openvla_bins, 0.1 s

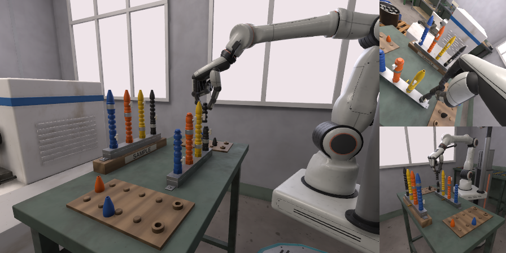R 61 -87 754, -2 98 20, -95 -8 30, 7, tips 22 45 176, 23 84 178, 10 64 89, -15 61 80, -31 60 73. Base. Camera 1108, 1 -98 -20

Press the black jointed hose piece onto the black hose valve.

128 128 128 128 128 128 0 128 128 128 128 128 128 128 128 128 128 128 128 128 128 128 128 128 128
